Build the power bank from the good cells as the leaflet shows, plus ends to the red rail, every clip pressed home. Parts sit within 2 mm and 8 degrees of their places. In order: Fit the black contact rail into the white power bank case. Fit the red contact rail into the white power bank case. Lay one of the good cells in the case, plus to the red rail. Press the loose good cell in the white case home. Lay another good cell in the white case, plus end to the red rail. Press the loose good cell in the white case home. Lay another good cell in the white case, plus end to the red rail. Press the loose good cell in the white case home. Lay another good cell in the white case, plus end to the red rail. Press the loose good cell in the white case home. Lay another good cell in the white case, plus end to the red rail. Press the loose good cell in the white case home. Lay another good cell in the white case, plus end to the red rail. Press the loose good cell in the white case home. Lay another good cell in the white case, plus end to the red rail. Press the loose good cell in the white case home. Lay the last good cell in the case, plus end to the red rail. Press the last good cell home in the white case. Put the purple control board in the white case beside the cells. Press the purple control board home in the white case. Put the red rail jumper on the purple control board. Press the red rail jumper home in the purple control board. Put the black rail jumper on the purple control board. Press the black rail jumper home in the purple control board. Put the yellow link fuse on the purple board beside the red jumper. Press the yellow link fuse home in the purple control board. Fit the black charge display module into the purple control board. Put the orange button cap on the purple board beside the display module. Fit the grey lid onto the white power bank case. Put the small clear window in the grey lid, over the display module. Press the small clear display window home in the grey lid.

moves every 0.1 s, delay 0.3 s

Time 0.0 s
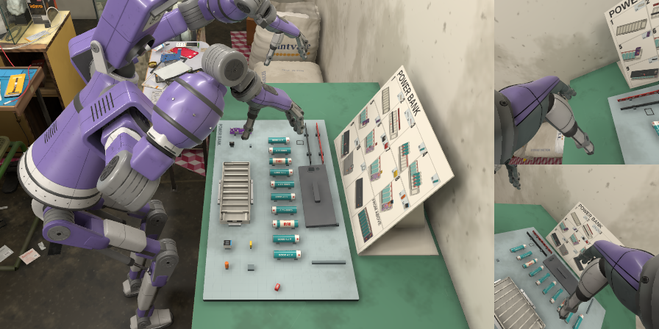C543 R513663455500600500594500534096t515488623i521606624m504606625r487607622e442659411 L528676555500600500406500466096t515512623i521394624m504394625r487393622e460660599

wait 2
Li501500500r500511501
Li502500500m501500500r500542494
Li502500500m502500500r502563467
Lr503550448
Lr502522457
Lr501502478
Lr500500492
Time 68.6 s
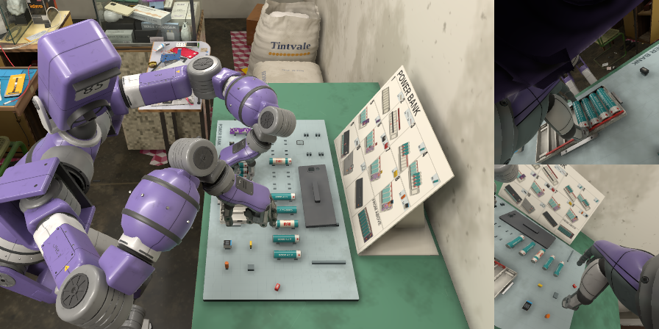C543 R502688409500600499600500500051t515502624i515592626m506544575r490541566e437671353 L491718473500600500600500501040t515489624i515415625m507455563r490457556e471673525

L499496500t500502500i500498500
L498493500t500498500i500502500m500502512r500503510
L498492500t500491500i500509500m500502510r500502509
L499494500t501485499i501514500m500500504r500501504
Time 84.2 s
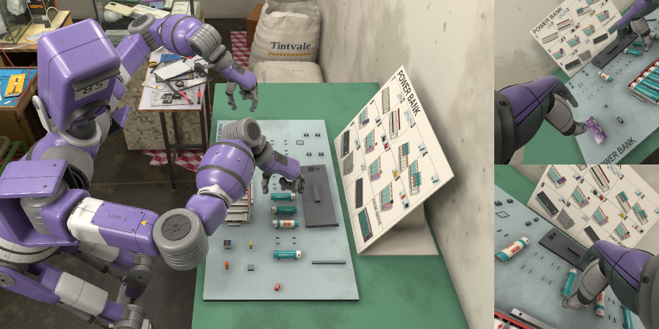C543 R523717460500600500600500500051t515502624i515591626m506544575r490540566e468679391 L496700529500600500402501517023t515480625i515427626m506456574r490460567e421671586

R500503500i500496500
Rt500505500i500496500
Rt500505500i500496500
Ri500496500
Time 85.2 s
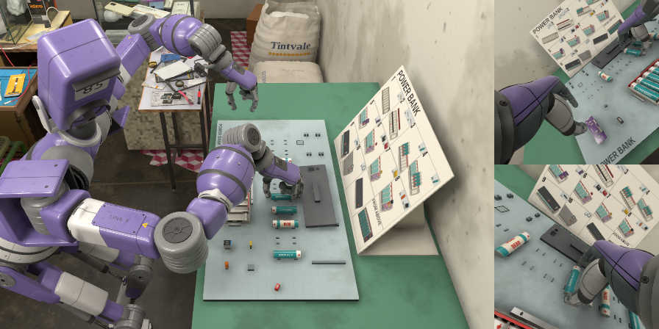C543 R523721460500600500600500500040t515509624i515585625m506544573r490540565e468681390 L496700529500600500402501517023t515480625i515427626m506456574r490460567e421671586

R500493500m500500497r500500497
R498486500m500500497r500500497
R490480501500500499500
R479477501500500497500m500500497r500501497
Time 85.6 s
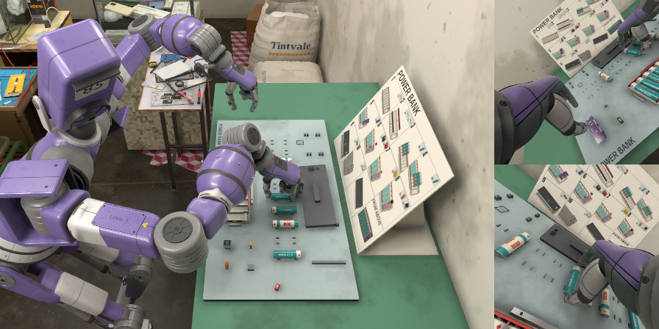C543 R523720460500600500600500500039t515510624i515584625m506544569r490540561e468681390 L496700529500600500402500517023t515480625i515427626m506456574r490460567e421671586

R466485502500500496500
R455494502500500495500m500500497
R454499502500500494500r500501499
R457501502500500495500
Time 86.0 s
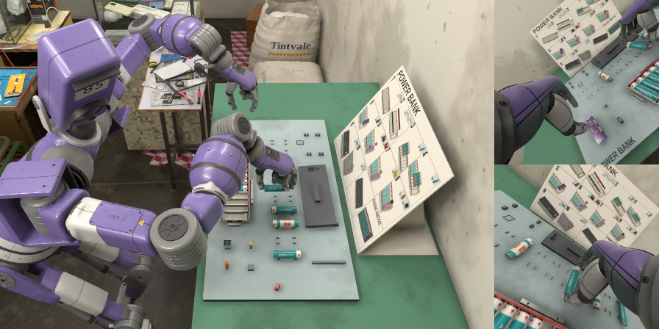C543 R516712460503600500600497500039t515510624i515584625m506544566r490541558e467677389 L496700529500600500402500517023t515480625i515427626m506456574r490460567e421671586

R463503502500500496500m500501499r500501499
R472505502500500497500
R484507501
R493508501
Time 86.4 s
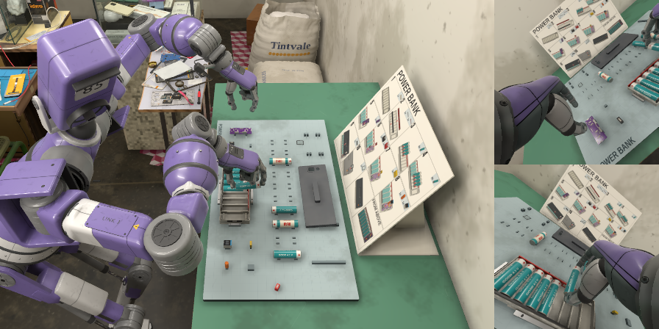C543 R499711461511599501599489500039t515510624i515584625m506544564r490542556e466676385 L496700529500600500402500517023t515480625i515427626m506456574r490460567e421671586

R498506500
hold
hold
hold
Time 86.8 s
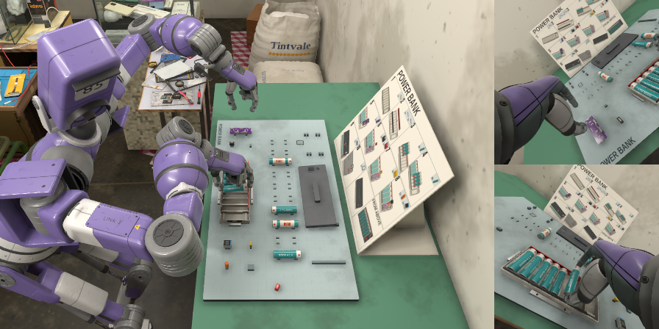C543 R491714461514599501599486500040t515510624i515584625m506545563r490542556e466677385 L496700529500600500402500517023t515480625i515427626m506456574r490460567e421671586

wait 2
R500502501499501500500
R499505501
R499505501
R500504500
R499502500
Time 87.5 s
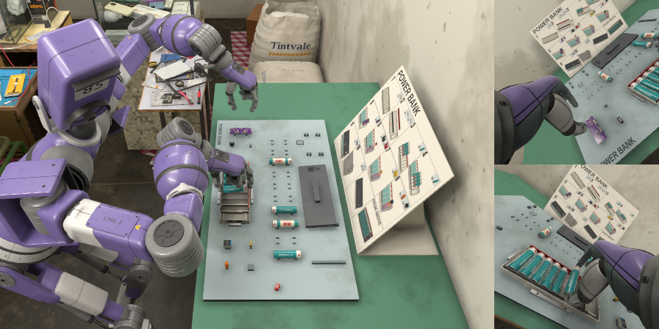C543 R491715461513599500599487499040t515510624i515584625m506545563r490542556e466677386 L496700529500600500402501517023t515480625i515427626m506456574r490460567e421671586

R497501500
R498501500500500503500
R500502500500500505500
R501502500500500507500
